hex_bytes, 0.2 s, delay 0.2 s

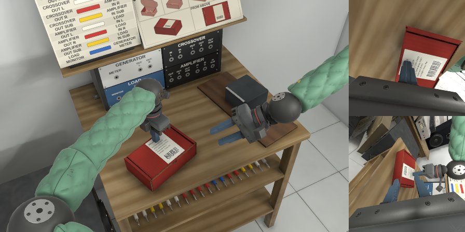R 85 796 663, -86 51 -2, -50 -85 15, 40. L -116 891 743, 0 100 0, 71 0 -70, 0. Base. Camera 968, -4 73 69, 100 6 0

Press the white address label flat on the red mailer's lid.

7F07F980C809804803A267FC8207A780C801800FFF800800800
